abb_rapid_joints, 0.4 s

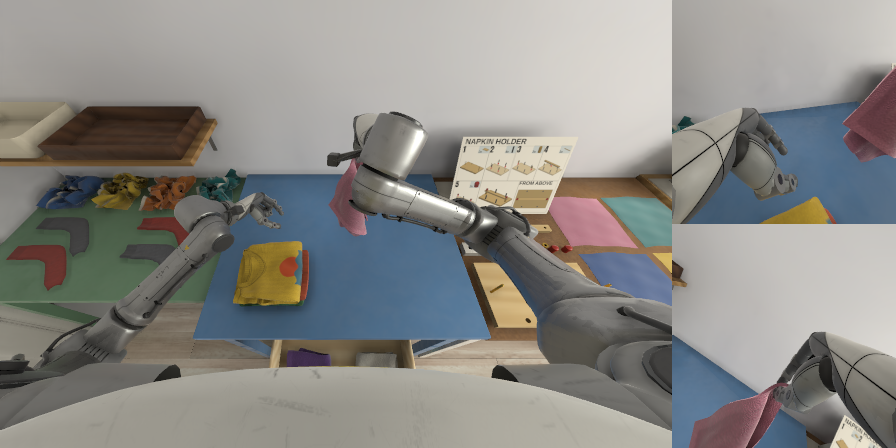R joints 49 27 -50 134 5 -110 66, 584 -55 1157, 38 2 -93, 92 5 38, 0, tips 17 42 133, 18 58 134, 7 48 68, -11 47 60. L joints 8 41 -24 125 38 -57 56, 553 181 940, 0 -60 -80, -100 1 -1, 19, tips 15 -26 134, 17 -75 136, 7 -47 80, -11 -44 71. Torso joints 812. Base. Head 0 54. Camera 128 1 1501, 58 0 -81, 0 -100 0
T_ROB_R: MoveAbsJ [49.3,27.3,-49.6,133.7,4.8,-109.6,65.8], vmax, fine, tool0;
T_ROB_R: g_MoveTo 0.0;
T_ROB_R: Set_thumb [17.1,41.6,133.3];
T_ROB_R: Set_index [17.8,57.8,134.4];
T_ROB_R: Set_middle [7.0,48.5,68.1];
T_ROB_R: Set_ring [-10.9,47.0,60.1];
T_ROB_L: MoveAbsJ [8.0,40.7,-24.4,125.0,38.1,-57.3,56.3], vmax, fine, tool0;
T_ROB_L: g_MoveTo 18.8;
T_ROB_L: Set_thumb [14.6,-26.2,134.0];
T_ROB_L: Set_index [16.5,-75.3,135.6];
T_ROB_L: Set_middle [6.6,-47.1,80.2];
T_ROB_L: Set_ring [-10.7,-43.6,71.2];
Set_torso [812.0];
Set_base [0.0,0.0,0.0];
Set_head [0.1,54.0];

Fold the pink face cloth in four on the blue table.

T_ROB_R: MoveAbsJ [52.5,27.8,-52.8,135.9,6.4,-115.5,71.1], vmax, fine, tool0;
T_ROB_R: Set_thumb [17.9,54.9,128.5];
T_ROB_R: Set_index [19.6,44.4,128.7];
T_ROB_R: Set_middle [7.0,47.9,68.3];
T_ROB_R: Set_ring [-10.8,47.1,60.2];
T_ROB_L: MoveAbsJ [6.0,40.4,-23.2,126.1,39.1,-56.0,57.3], vmax, fine, tool0;
T_ROB_L: g_MoveTo 19.0;
T_ROB_L: Set_thumb [14.4,-26.1,134.0];
T_ROB_L: Set_index [16.5,-74.6,135.6];
T_ROB_L: Set_middle [6.5,-47.0,79.8];
T_ROB_L: Set_ring [-10.8,-43.9,70.6];
Set_base [-0.1,-0.1,0.0];
